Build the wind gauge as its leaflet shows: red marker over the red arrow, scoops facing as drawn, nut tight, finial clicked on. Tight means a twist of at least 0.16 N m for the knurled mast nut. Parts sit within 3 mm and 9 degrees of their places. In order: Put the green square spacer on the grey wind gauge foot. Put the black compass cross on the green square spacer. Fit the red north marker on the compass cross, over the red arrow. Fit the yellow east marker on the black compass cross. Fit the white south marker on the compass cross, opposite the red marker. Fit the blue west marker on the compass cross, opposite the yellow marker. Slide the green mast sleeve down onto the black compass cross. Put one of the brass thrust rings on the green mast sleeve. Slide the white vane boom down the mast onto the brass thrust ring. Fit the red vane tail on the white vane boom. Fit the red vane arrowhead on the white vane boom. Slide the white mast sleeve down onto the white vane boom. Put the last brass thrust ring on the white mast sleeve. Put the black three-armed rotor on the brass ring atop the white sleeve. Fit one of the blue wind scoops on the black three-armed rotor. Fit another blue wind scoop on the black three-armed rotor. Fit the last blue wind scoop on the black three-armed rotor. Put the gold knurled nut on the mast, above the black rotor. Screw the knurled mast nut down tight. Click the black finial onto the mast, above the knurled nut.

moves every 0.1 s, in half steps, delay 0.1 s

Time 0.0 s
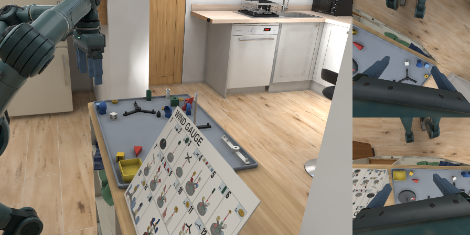C524 R438578490500600500445500584110e426541418 L417597564501600500446501584110e346554586

hold
B501501497
B502504489
B504508479
B507513468
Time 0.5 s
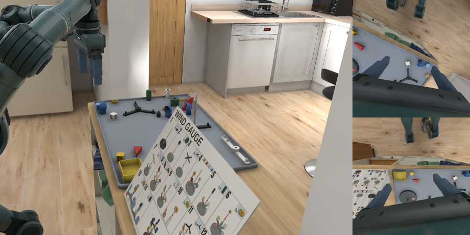C524 R438578490500600500447500585110e425541417 L418597563501600500447501585110e347554586

B510517458
B511520449
B513522441
B515525435
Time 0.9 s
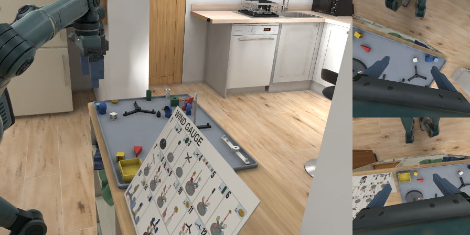C524 R439578484500600500459500591110e417541415 L430597560501600500460501591110e360554592

B517527429
B517529425
B518529422
B518530421
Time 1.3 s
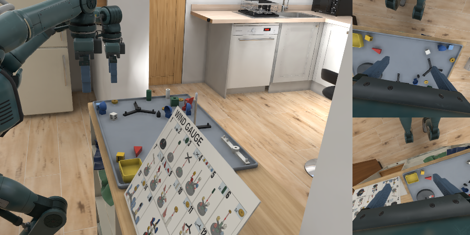C524 R438578475500600500480500598110e402541412 L446597551501600500480500598110e384554598

B518530421
B518529424
B517527428
B515525433
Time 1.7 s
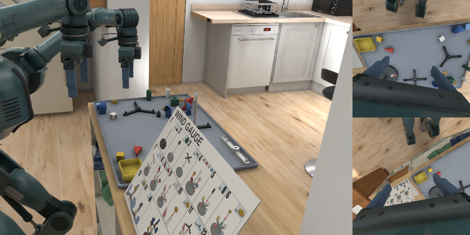C524 R436578466500600500504500600110e386541414 L461597538500600499504500600110e412554598

B514523439
B512521446
B510517455
B508514464
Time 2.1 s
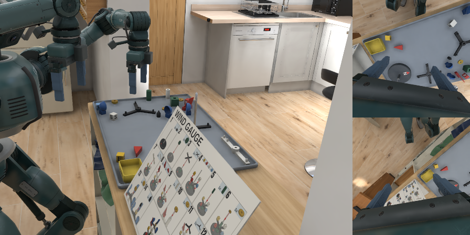C524 R432578460500600500522500598110e373541417 L470597526500600499522501598110e434554593

B505510474
B503506485
hold
hold
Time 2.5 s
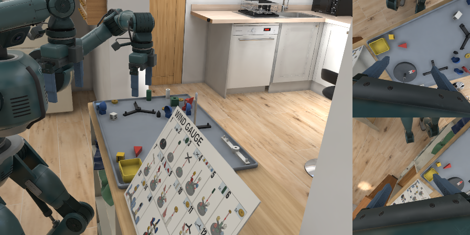C524 R431578457500600500528500596110e368541420 L473597521500600499529500596110e443554590

hold
hold
hold
L504508519500486503460
L509516543502470506460
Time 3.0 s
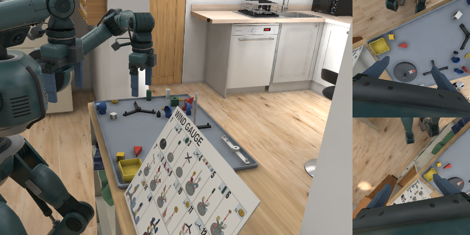C524 R431578457500600500528500596110e368541420 L473597521500600499528501596110e443554590

L515526568501450512460
L518532583501432514460
L520534585499422516461e487518567
L517532581497416517500e482518567
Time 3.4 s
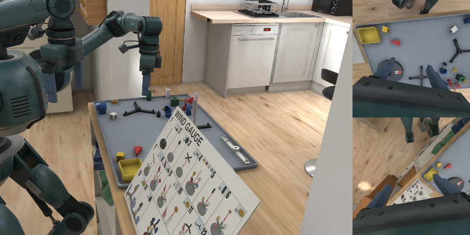C524 R431578457500600500528500596110e368541420 L476602534493600498493501600078e443558600

L516528573493418515500e481522566
L518528569491418514500e478526568
L518528566489418513500e472528567
L520526565488418511500
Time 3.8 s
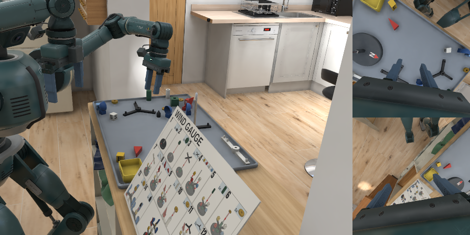C524 R431578457500600500528500596110e368541420 L480609551485598486435501576048e438563615

L520524562486418508500
L522524561485416506500e461554573
L522524561485418503500e456556569
L525526561484418502500e450556564
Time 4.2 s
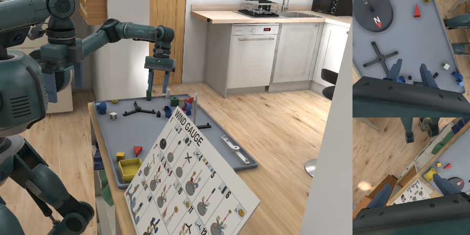C524 R431578457500600500528500596110e368541420 L485614565493594468403501523048e431572630

L527526564483416497500e449566559
L528524566484416495500e444562553
L529524570485416493500
L529524573486418491500
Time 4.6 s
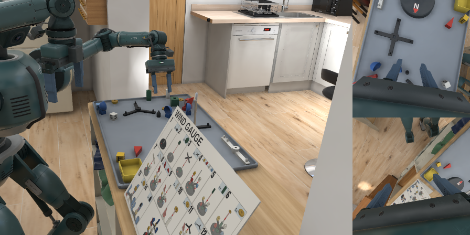C524 R431578457500600500528500596110e368541420 L490620579518589459408501461048e419585643

L529524578488418487500
L530526582489416485500
L529528588492416486500
L530530592494418485500
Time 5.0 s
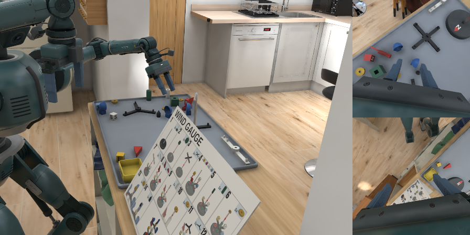C524 R431578457500600500528500596110e368541420 L497625596549583472449500414048e408598650

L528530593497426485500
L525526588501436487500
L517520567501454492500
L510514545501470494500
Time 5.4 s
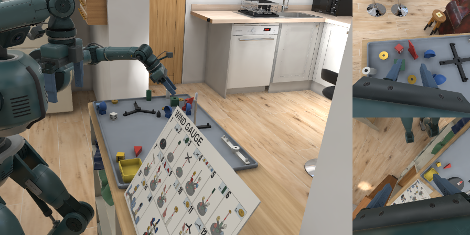C524 R431578457500600500528500596110e368541420 L503631616565576501502500400048e402603652

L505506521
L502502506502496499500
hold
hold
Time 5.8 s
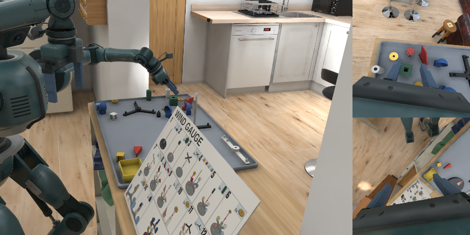C524 R431578457500600500528500596110e368541420 L504633622566574510515500401048e402603652

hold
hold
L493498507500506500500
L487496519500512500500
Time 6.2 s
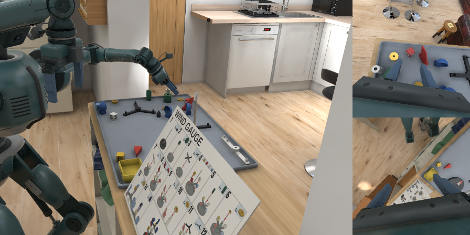C524 R431578457500600500528500596110e368541420 L504633622566574511516500401048e402603652

L481494529499518498500
L480494527499520498500
L482496523500516500500
L487498517500510500500
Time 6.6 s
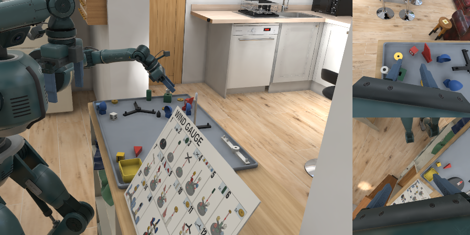C524 R431578457500600500528500596110e368541420 L500632627568574502504500400048e395609653

L494498509
hold
hold
hold
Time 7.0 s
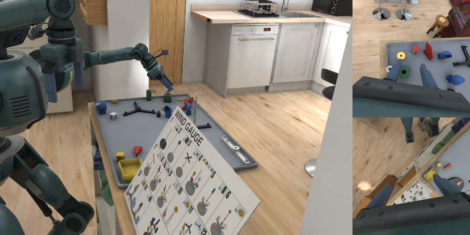C524 R431578457500600500528500596110e368541420 L499632629568573499499500400048e392611653

L500502500500512500500
L500502500500524500500e496514498
L501502502500536500500
L500502500500544500500
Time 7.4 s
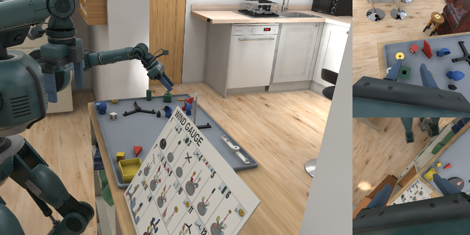C524 R431578457500600500528500596110e368541420 L499632629567574491487500401048e392612653

L499502498500550500500
L498500497500552500500
L498500497500552500500
L496502498501552502500e528486497
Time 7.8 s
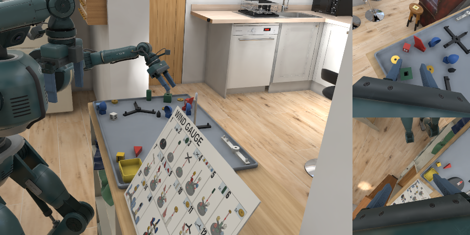C524 R431578457500600500528500596110e368541420 L499632629561574470456500410048e393612653

L496502498500552500500
L494502499500552500500
L494502502500552500500
L494502502500552500500
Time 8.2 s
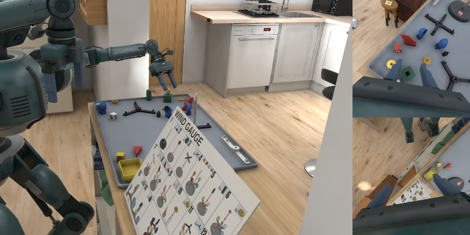C524 R431578457500600500528500596110e368541420 L497633629542574447422500438048e399607652

L493502500500552500500
L494502502500552500500
L492502503500552500500e564462473
L492502503500550500500e569474465
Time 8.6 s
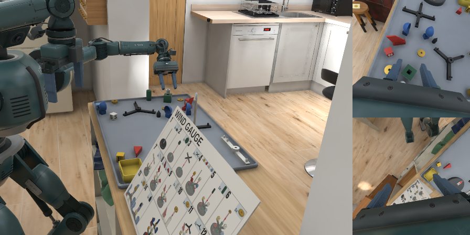C524 R431578457500600500528500596110e368541420 L496633630519574435404500472048e411596649

L494504505500548500500
L495500506502542499500
L495500506500532500500
L496500505500522500500
